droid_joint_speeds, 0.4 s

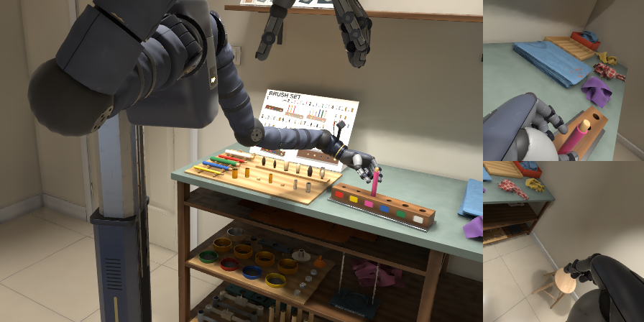R joints -49 80 105 116 98 -107 17, 316 -470 582, 0 0 -100, 100 0 0, 96, tips 15 -12 123, 21 106 124, 4 106 125, -13 107 122, -28 104 102. L joints 20 13 34 58 64 -61 -14, 605 367 103, 33 -79 -51, -92 -40 3, 14, tips 15 -26 125, 15 -67 126, 7 -43 74, -10 -41 66, -22 -39 60. Torso joints 850. Base. Camera 282 -1073 643, -7 94 -33, 100 9 3

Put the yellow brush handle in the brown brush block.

[0.00, -0.01, 0.00, 0.00, 0.00, 0.00, -0.01, 0.00, 0.000, 0.000, 0.000, 0.000, 0.000, 0.000, 0.000, 0.000, 0.000, 0.000, 0.000, 0.000, 0.000, 0.000, 0.000, -0.26, 0.08, 0.07, 0.49, -0.02, -0.22, 0.30, 0.85, 0.000, -0.004, 0.000, 0.000, 0.002, -0.002, 0.000, 0.000, 0.000, 0.000, 0.000, 0.000, 0.000, 0.000, 0.000, 0.000, 0.000, 0.000, 0.000]
